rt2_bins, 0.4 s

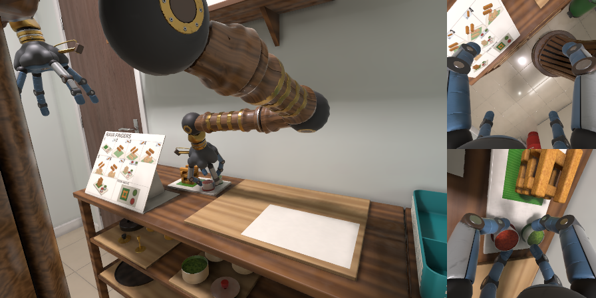R 726 -41 54, 43 0 -90, 64 -71 31, 64, tips 0 -44 178, 40 0 177, 0 39 177, -43 2 178. L 367 281 404, 9 -16 -98, -25 -96 14, 195, tips 0 110 179, 110 0 179, 0 -110 179, -110 0 179. Camera -201 -402 411, 93 29 -23, 28 -96 -6

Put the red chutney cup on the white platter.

0 128 128 126 128 128 128 159 128 124 129 133 128 128 128 133 128 122 129 129 128 128 128 128 128 128 0 128 128 128 128 128 128 128 128 128 128 128 128
